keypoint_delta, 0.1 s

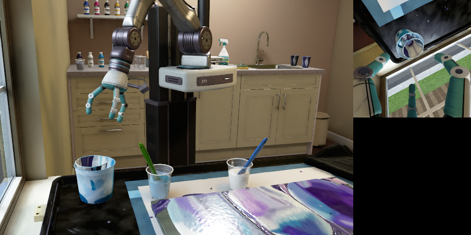R -193 221 894, -21 92 -33, -54 -39 -75, 91, tips 0 -52 123, 45 26 123, -45 26 123. Camera 455, 0 24 97, 100 -2 0

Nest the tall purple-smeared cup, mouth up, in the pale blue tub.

done
